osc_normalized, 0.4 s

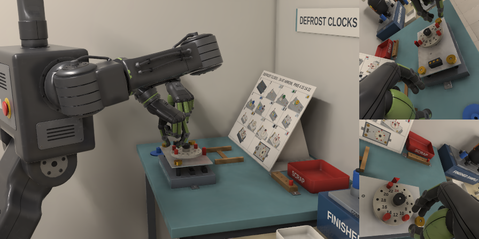R 406 -5 122, 2 1 -100, 63 -78 1, 20, tips 15 29 124, 24 64 126, 7 64 125, -10 40 66, -22 39 59. L 559 194 126, 0 0 -100, 8 100 0, 35, tips 15 -22 125, 24 -72 125, 7 -72 125, -10 -40 66, -21 -39 60. Base. Camera -305 -1091 514, 54 80 -24, 82 -57 -3

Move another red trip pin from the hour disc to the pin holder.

[0.038, 0.023, -0.050, -0.001, 0.002, -0.042, 0.58, 0.000, 0.000, 0.000, 0.000, 0.000, 0.000, 0.000, 0.000, 0.000, 0.000, 0.000, 0.000, 0.000, 0.000, 0.000, 0.000, 0.000, 0.000, 0.000, 0.000, 0.000, 0.26, 0.000, 0.000, 0.000, 0.000, 0.000, 0.000, 0.000, 0.000, 0.000, 0.000, 0.000, 0.000, 0.000, 0.000, 0.000, 0.000, 0.000, 0.000]
